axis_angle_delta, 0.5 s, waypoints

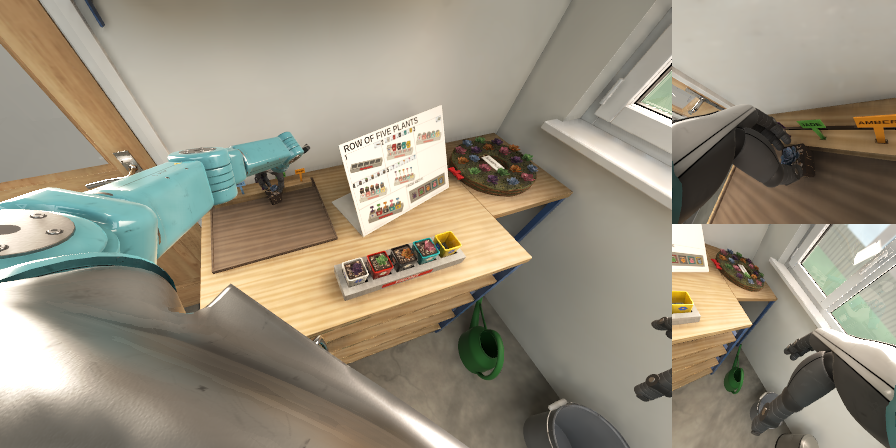R 370 -291 293, 0 0 -100, 95 -31 0, 96, tips 15 -12 123, 21 106 124, 4 106 125. L 507 559 71, 0 0 -100, 10 -100 0, 36, tips 15 -22 124, 21 -72 125, 4 -73 125. Base. Head 32 52. Camera 90 40 656, 53 33 -78, 53 -85 0

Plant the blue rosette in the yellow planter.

right position: 0.0 0.0 0.0; thumb: 0.0 0.0 0.0; index: 0.0 0.0 0.0
left position: 0.0 0.0 -0.9; rotation: 0.66 -0.69 -0.29 0.2; gripper: 3.4; thumb: 0.0 -0.1 0.0; index: 0.0 0.1 0.0; middle: 0.0 0.3 0.0
base: 0.0 0.0 0.0
head: -0.1 0.0
